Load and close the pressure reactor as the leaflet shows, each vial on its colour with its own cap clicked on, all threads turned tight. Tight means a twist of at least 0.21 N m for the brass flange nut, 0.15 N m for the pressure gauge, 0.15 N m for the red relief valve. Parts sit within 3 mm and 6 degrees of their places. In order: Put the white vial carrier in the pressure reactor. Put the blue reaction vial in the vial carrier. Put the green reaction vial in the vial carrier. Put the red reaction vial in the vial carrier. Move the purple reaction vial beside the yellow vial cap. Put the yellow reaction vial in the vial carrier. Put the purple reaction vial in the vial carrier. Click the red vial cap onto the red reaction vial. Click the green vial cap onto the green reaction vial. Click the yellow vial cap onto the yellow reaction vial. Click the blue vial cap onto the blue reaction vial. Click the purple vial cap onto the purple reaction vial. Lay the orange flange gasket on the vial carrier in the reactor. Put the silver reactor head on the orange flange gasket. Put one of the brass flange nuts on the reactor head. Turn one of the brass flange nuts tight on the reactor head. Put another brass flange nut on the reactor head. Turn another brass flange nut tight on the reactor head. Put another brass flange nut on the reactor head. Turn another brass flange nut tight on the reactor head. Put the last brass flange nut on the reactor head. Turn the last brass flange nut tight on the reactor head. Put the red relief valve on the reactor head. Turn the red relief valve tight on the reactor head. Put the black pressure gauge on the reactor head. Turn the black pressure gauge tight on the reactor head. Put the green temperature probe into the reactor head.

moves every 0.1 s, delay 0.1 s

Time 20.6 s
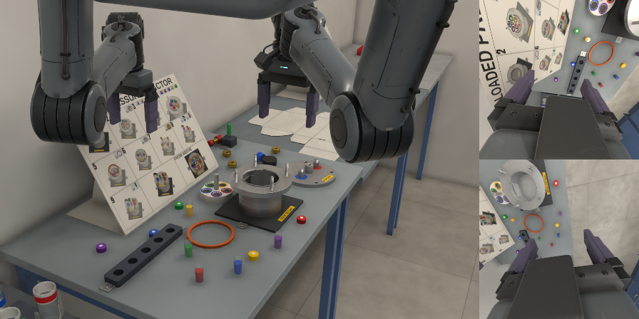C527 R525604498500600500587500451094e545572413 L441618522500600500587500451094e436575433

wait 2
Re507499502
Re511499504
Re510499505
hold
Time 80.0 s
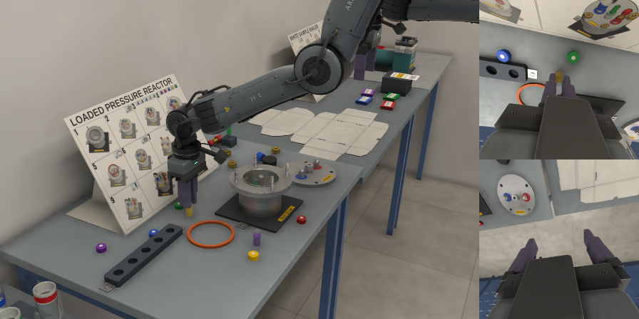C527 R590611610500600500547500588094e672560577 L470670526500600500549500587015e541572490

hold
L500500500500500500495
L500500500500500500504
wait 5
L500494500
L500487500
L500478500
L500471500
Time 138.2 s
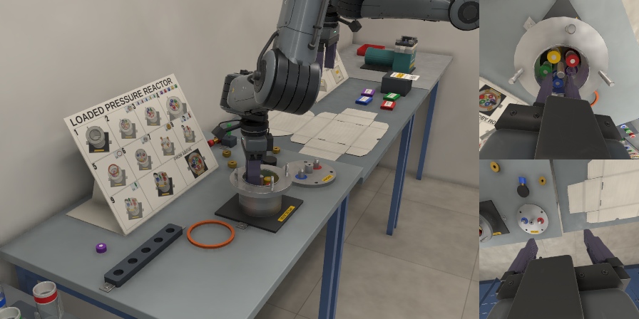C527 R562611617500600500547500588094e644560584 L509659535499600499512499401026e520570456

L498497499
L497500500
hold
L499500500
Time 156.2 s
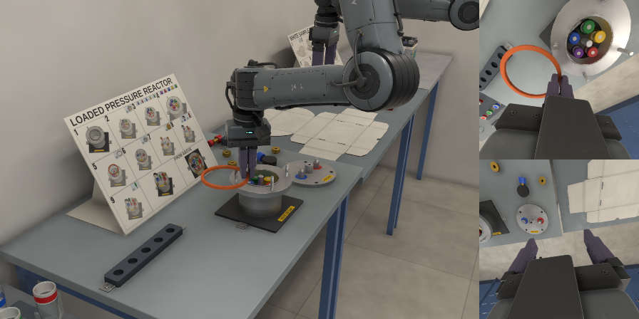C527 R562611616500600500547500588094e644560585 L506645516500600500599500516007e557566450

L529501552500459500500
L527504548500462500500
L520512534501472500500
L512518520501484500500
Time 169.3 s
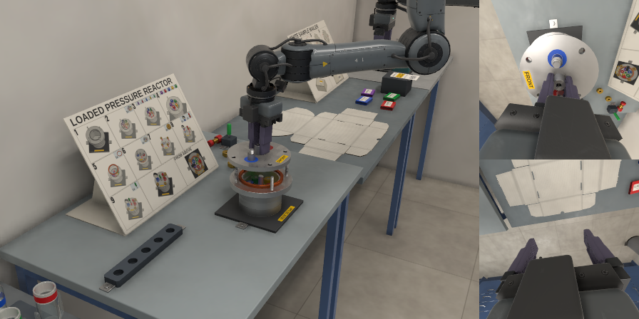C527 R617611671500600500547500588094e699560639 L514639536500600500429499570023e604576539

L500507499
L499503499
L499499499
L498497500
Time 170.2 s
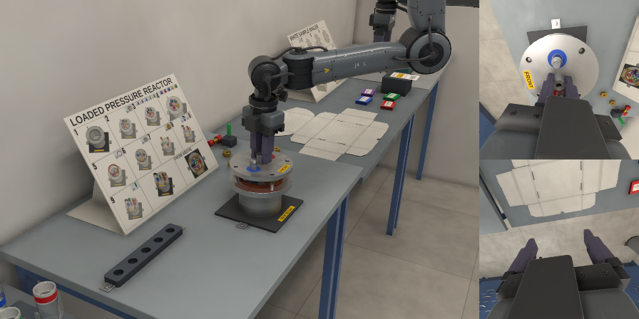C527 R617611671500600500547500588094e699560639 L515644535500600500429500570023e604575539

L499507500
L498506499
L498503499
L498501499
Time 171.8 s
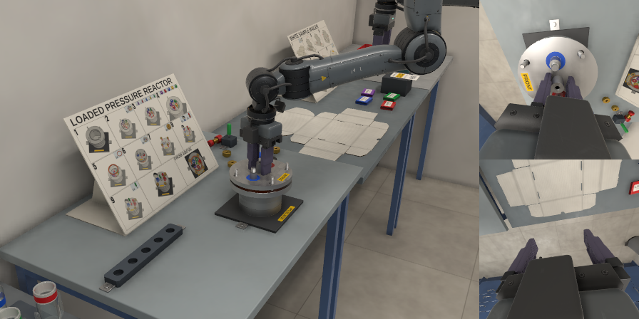C527 R617612671500600500547500588094e699560639 L514651535500600500429500570031e602576540

L501492500
L501484501500500500509
L501477502
L499473506500502500500
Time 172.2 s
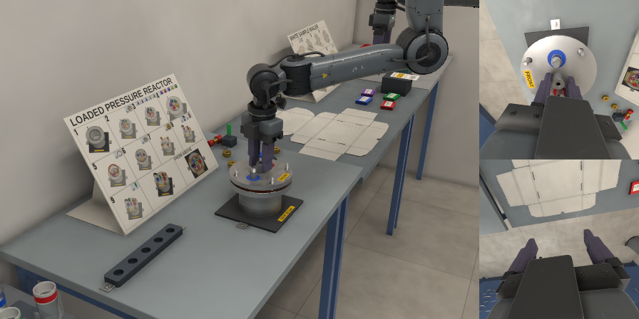C527 R617611671500600500547500588094e699560639 L515648535500600500429500570031e603576540

L492481523500509500500
L487492542500516500500
L483503552500520500500
L483511554500521500500
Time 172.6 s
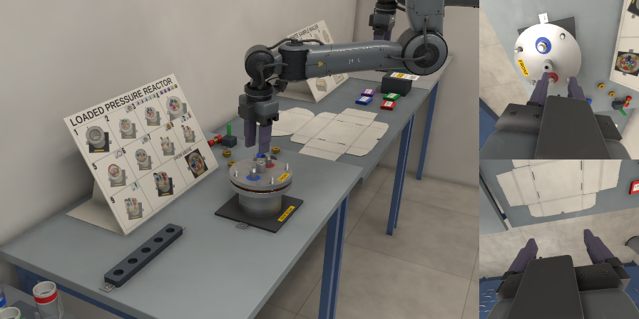C527 R617612671500600500547500588094e699560639 L512640543500600500436500577040e601576537

L484521552500519500500
L484529549500518500500
L485532547500518500500
L485533547501518500500
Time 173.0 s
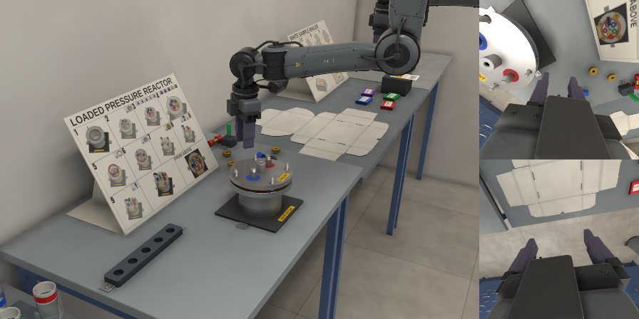C527 R617611671500600500547500588094e699560639 L504649569500600499465501594040e588576539

L486533545501517500500
L487531542501516500500e461490520
L490524531501512500500e467489517
L493518519501507500500
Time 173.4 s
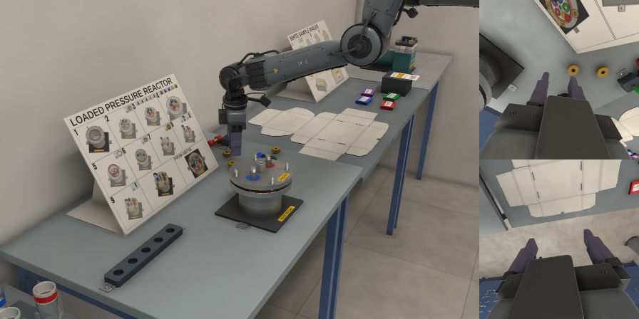C527 R617611671500600500547500588094e699560639 L499662586500600499488501599040e571573548

L498514510501504501500
L500510504
L500506501500500500500
L499503500
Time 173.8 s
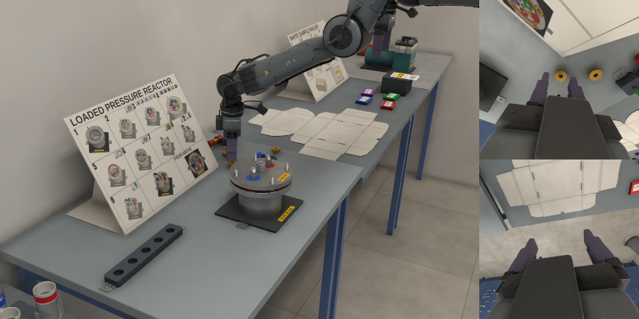C527 R617611671500600500547500588094e699560639 L496670594500600500499500600040e564570552

hold
hold
L500500500
hold
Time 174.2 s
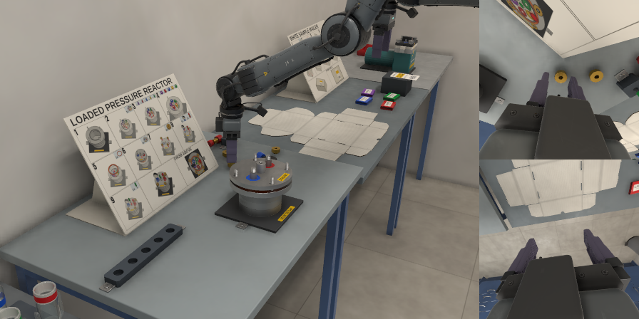C527 R617611671500600500547500588094e699560639 L496671594500600500498500600040e563570553

hold
hold
L501500501
hold
L501501500
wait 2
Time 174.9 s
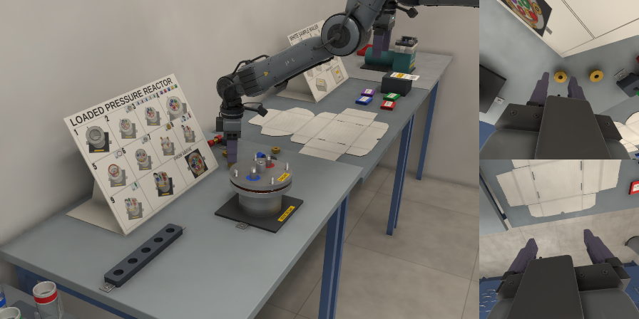C527 R617611671500600500547500588094e699560639 L496671594500600500498500600040e563570553

hold
L501506502
L502511503
L502512503
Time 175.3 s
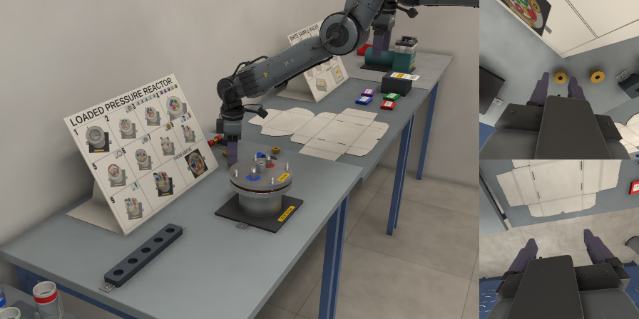C527 R617611671500600500547500588094e699560639 L497673594500600500498500600040e562569554

L501511501
L500507500
L500503500
hold
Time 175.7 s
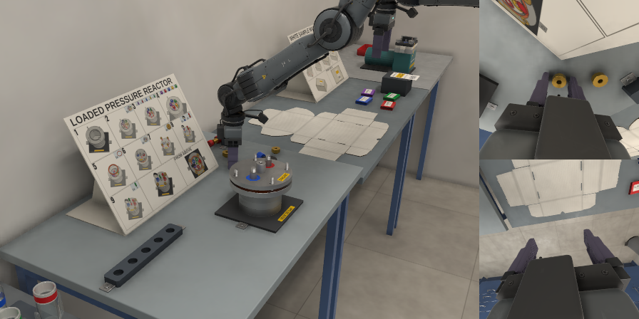C527 R617611671500600500547500588094e699560639 L497677595500600500498500600040e559567556

hold
L500500500500500500460
L500501500
hold
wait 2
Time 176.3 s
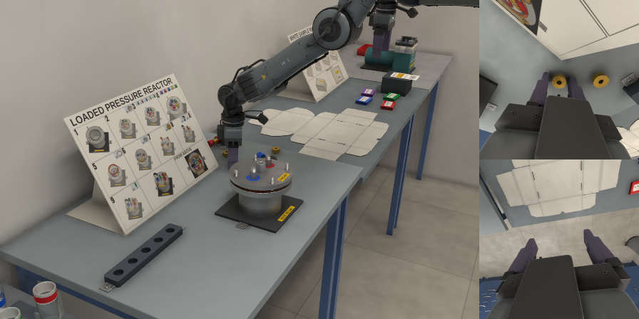C527 R617611671500600500547500588094e699560639 L497677595500600500498500600040e558567557

hold
hold
hold
L500494500
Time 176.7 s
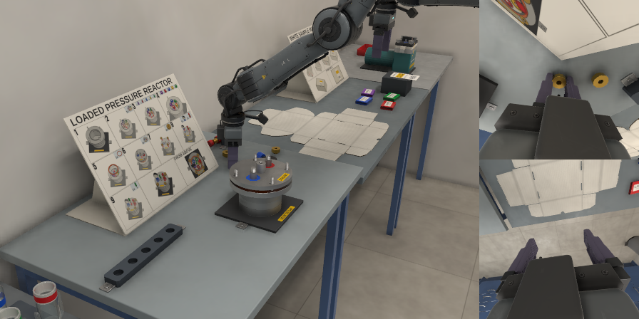C527 R617611671500600500547500588094e699560639 L497677595500600500498500600027e558567557

L500488500
L500486500
L500487500
L500491500
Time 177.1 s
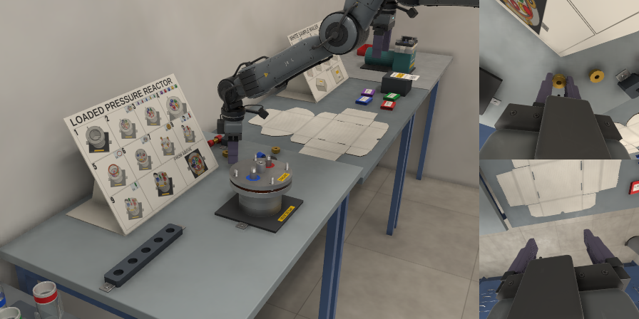C527 R617611671500600500547500588094e699560639 L497672595500600500498500600027e562569554

hold
hold
hold
B496502500
B485508500
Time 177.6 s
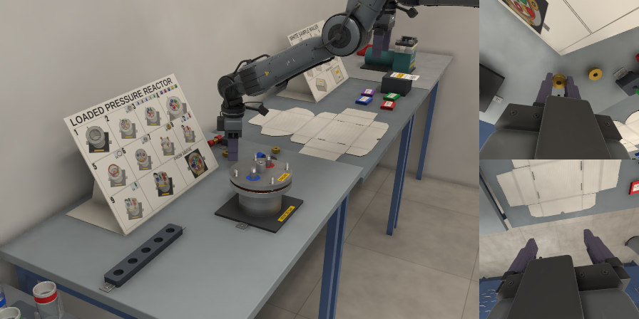C527 R617611671500600500547500588094e699560639 L497671595500600500498500600027e563570553

B472514500
B464517499
B467515499
B479510500
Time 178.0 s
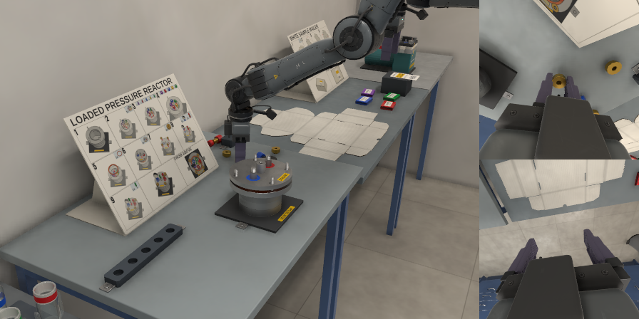C527 R622611664500600500547500588094e706560630 L502671587500600500498500600027e570570544

hold
hold
hold
hold
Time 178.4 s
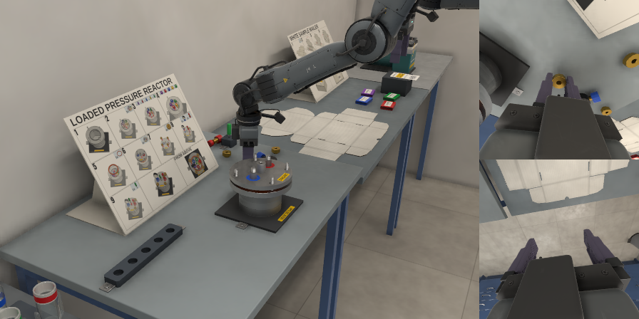C527 R627611657500600500547500588094e710560625 L507670581500600500498500600027e574570539

hold
hold
L502494496500495500500
L506485490500489500500
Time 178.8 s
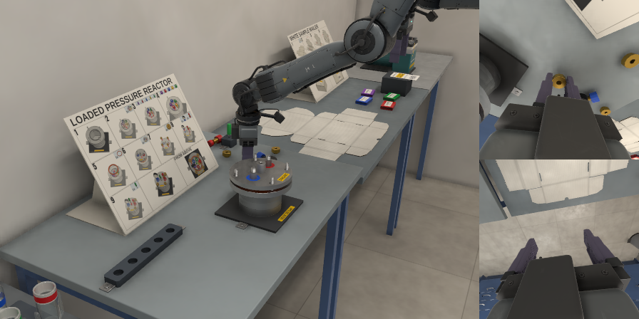C527 R627611657500600500547500588094e709560625 L507671581500600500498500600027e574570539

L512474481500481500500
L515464473500472500500
L518458467500466500500
L520457464500463500500
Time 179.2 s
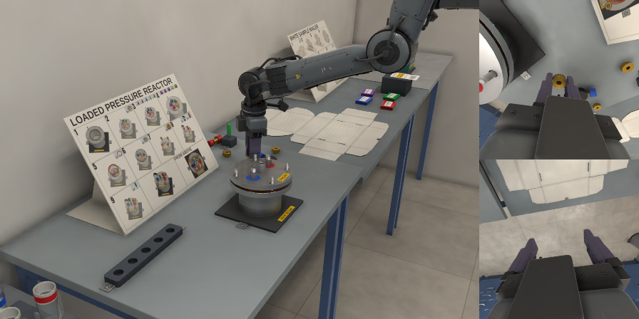C527 R627611657500600500547500588094e709560625 L511662575500600500476500597027e588575533

L522462460500458499500
L524470456500453499500
L525479454499451500500
L525488455499452499500
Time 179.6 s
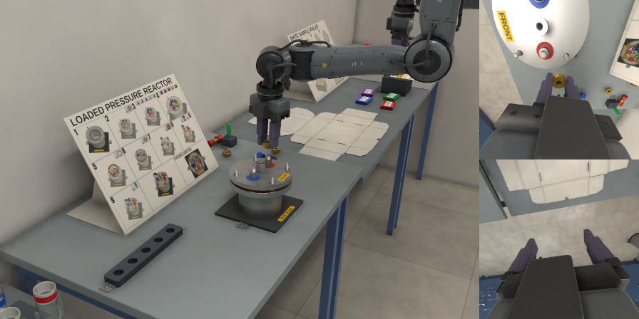C527 R627611657500600500547500588094e709560625 L521643555500600501419499558027e605576525

L520496464500462499500
L514502476500474500500
L507506487499485500500
L502508494499494500500
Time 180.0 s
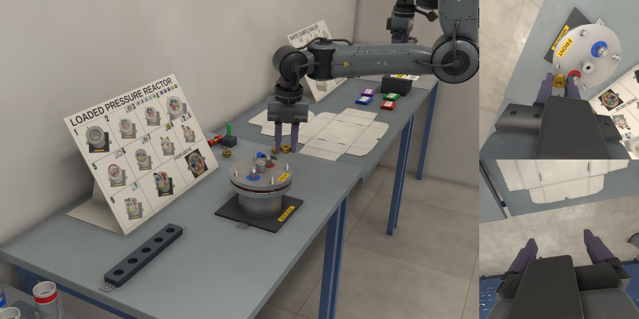C527 R627611657500600500547500588094e709560625 L530640540500600501400500504027e616575521

L500506499
L500504501
hold
hold
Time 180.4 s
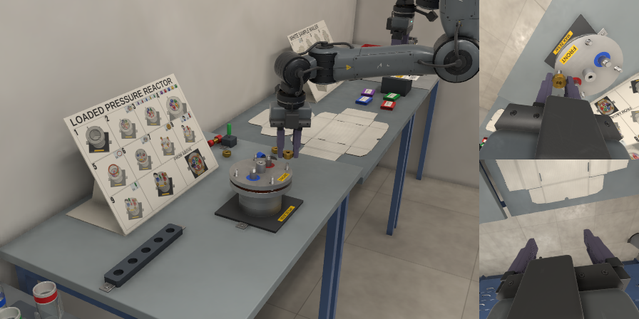C527 R627611657500600500547500588094e710560625 L531643538500600500400500499027e617575523

hold
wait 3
L500504500
L500509500500499500500
L500511501
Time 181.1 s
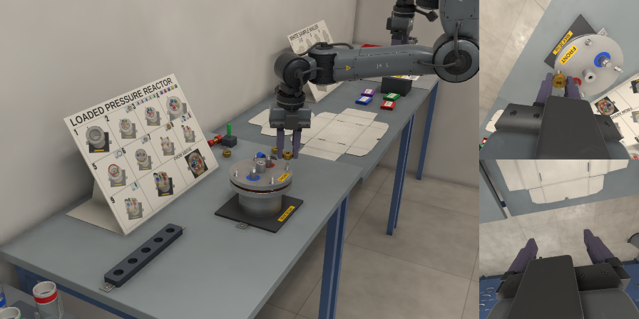C527 R627611657500600500547500588094e710560625 L531643538500600500400500499027e617575523

L500511501
L500510500
L500508500
L500504500
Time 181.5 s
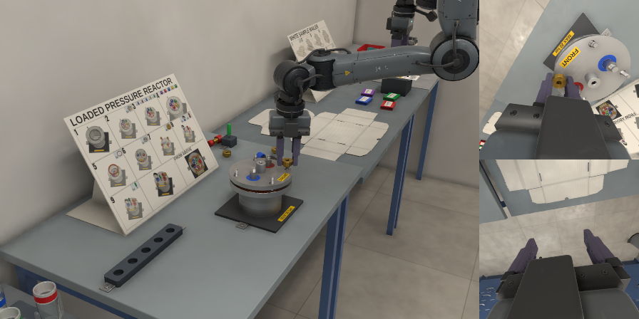C527 R627611657500600500547500588094e710560625 L531648539500600500400500498027e616575527

L499502499
hold
hold
L500502499500514500500
L500502499500530500500
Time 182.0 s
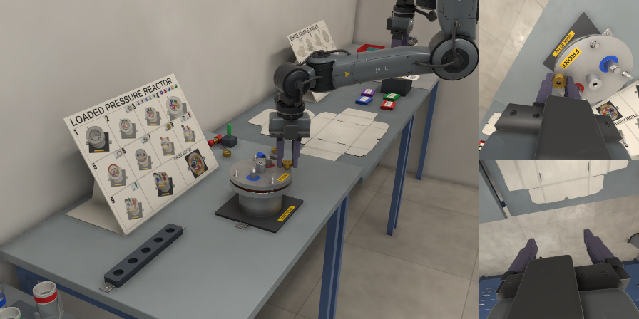C527 R627611657500600500547500588094e710560625 L531649539500600500400500498027e616575527

L500503499500542500500
L500503499500551500500
L500503499500555500500
L499503499500556500500
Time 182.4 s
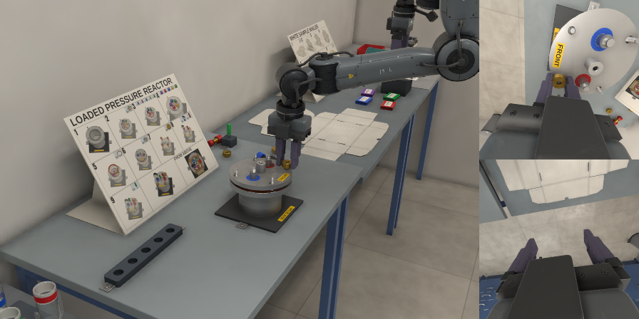C527 R627611657500600500547500588094e709560625 L531649539500600500417500555027e618575524

L499503499500555500500
L499503499500555501500
L499503499500556501500
L499503499499556501500
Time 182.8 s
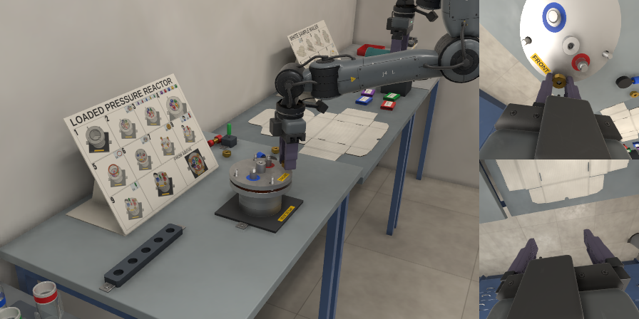C527 R627611657500600500547500588094e709560625 L531649538500600501486499599027e618575521

L499503500499555501500
L499503500500555500500
L499503500500556500500e484500484
L499503500500556501500
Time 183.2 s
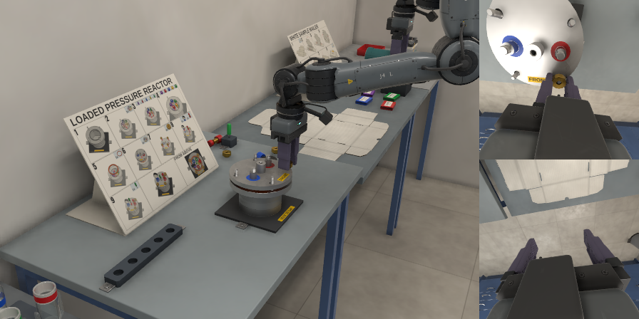C527 R627611657500600500547500588094e709560625 L531649538501600500564499577027e615575517

L499503500500556501500
L499503500500556501500
L499503500500556501500
L499503500499555501500
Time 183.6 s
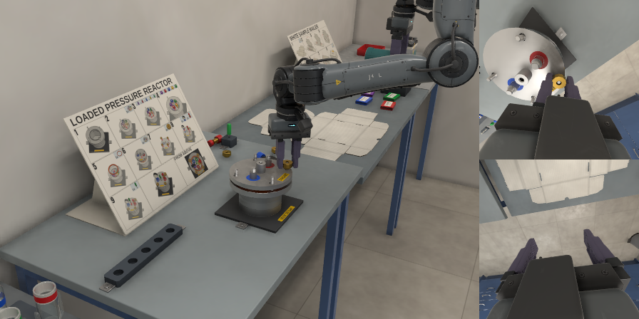C527 R627611657500600500547500588094e709560625 L531649538500600501600500502027e607575509

L499503501499555501500
L499503501500556500500e471488467
L499503501500556500500
L500503500500555501500e472485471
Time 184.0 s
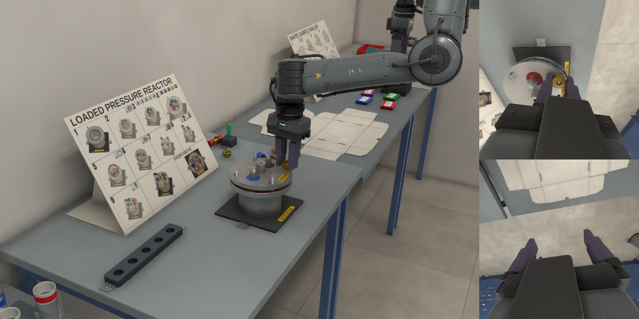C527 R627611657500600500547500588094e709560625 L531649538500600500568500427027e595571496

L500503500500555501500
L500503500500556501500e474484479
L500503500500556500500
L500503500500555500500
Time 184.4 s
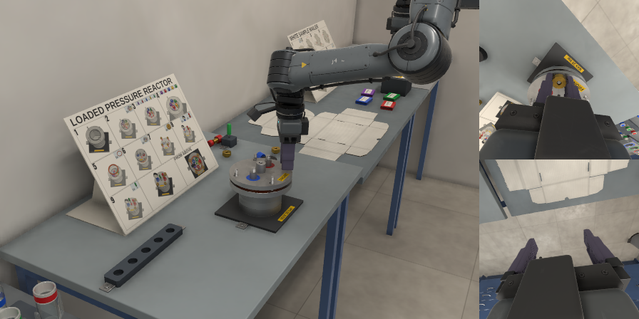C527 R627611657500600500547500588094e710560625 L531649538500600500490500400027e583564485

L500503500500556500500e479485488
L500503500500555500500
L500503500500555500500
L501503500500556501500e482486493
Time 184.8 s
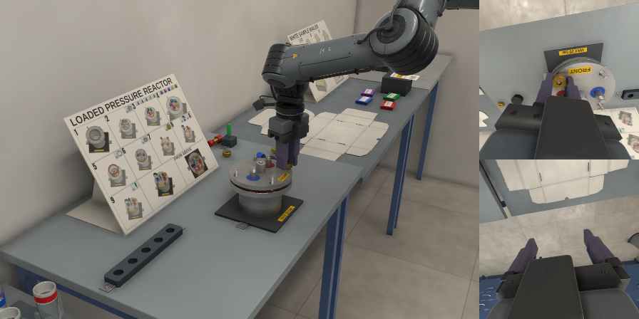C527 R627611657500600500547500588094e710560625 L531649539500600500419500441027e573557480

L501503499500556501500
L501503499500553500510
L500503499500539500509
L500503499500523500500
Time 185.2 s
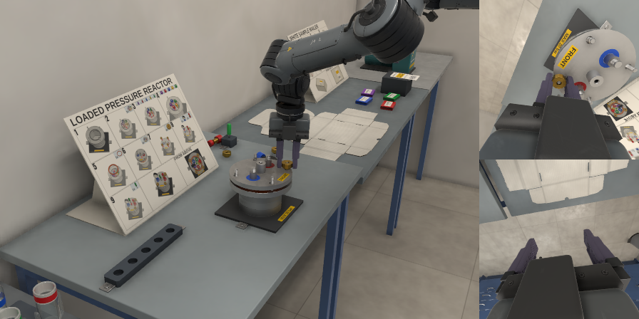C527 R627611657500600500547500588094e710560625 L531649539500600500402500520027e564551477

L500503499500511500500
hold
hold
hold
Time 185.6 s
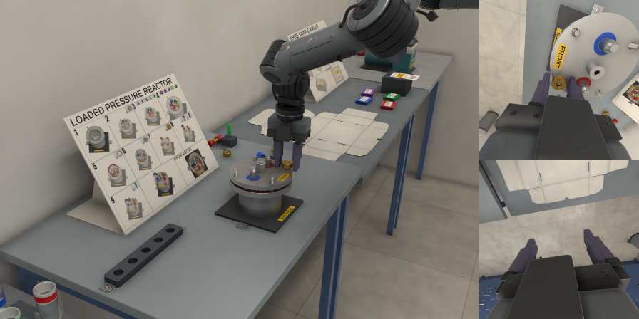C527 R627611657500600500547500588094e710560625 L531650538500600500409500540036e562550477

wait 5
L501500501
hold
hold
hold
L499500500500486500500e507506501
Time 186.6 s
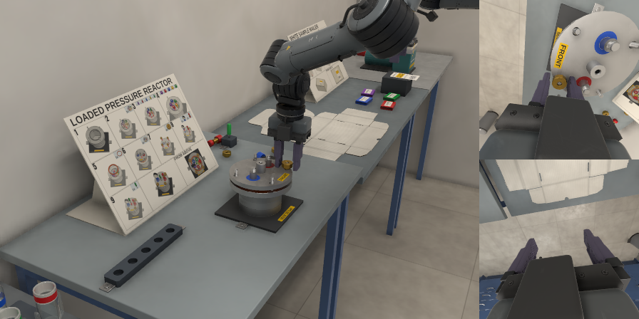C527 R627611657500600500547500588094e710560625 L531650539500600500409500540036e563550477

L499500500500470500500
L501501500499458500500
L500500500499449500500
L499500500500445500500e520514505
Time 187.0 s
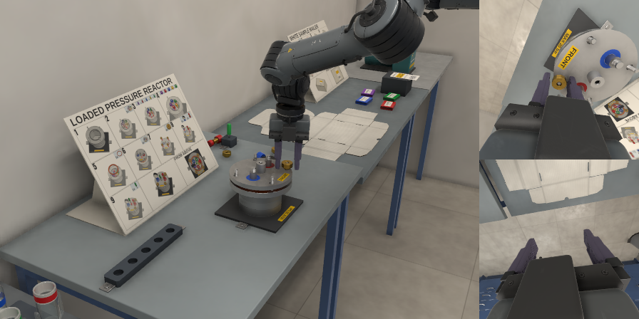C527 R627611657500600500547500588094e710560625 L531650539500600500400500501036e566553478

L499500499500445500500
L500501499500444500500
L500500500500444500500e523515510
L500500500500445500500
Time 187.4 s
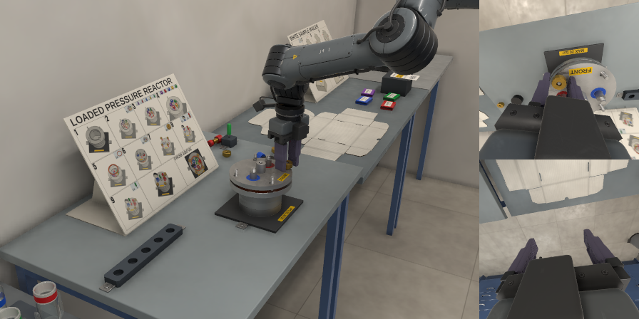C527 R627611657500600500547500588094e710560625 L531650539500600500433500425036e575559481

L500500500500445500500e524516515
L499500500499445500500
L500500500499445500500e526516521
L500500500500445500500
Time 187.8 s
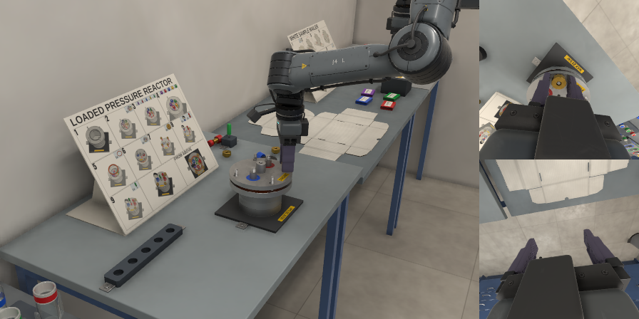C527 R627611657500600500547500588094e710560625 L531650538500600500513500401036e585566487

L501500500500444500500e529514526
L500500500499444500500
L501500500499445500500
L500500500500445501500e528508527
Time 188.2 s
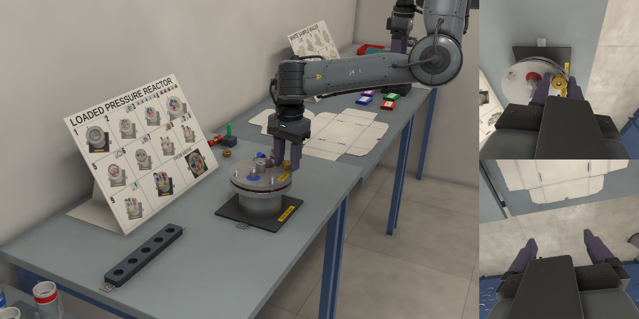C527 R627611657500600500547500588094e710560625 L531650538501600500584500445036e598572499

L500500500500445500500
L501500500500445500500
L499499500499445501500
L499499500499445500500
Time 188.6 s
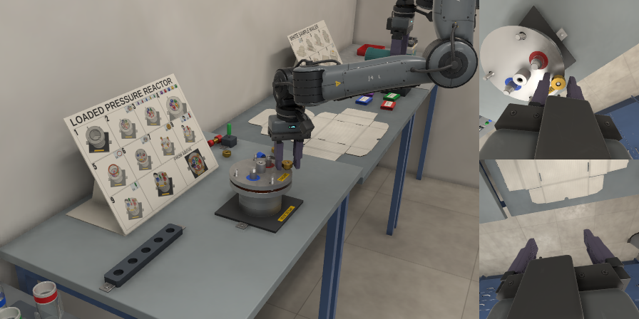C527 R627611657500600500547500588094e710560625 L531650538501600501596499528036e609575511

L500500501500446500500
L500500501500445501500
L500500500500445500500
L500499500500445500500
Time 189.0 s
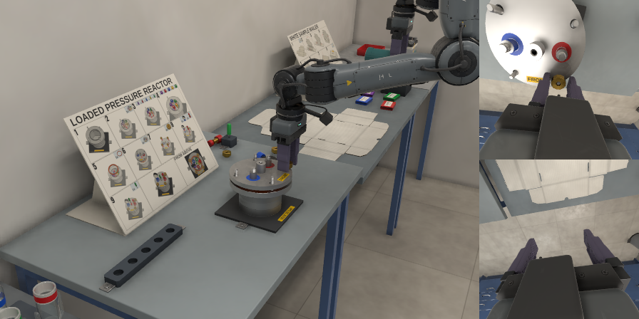C527 R627611657500600500547500588094e710560625 L531650538500600500542500591036e615575517

L499499501499445500500
L500500500499445500500
L500500500500445500500
L500500500500445500500
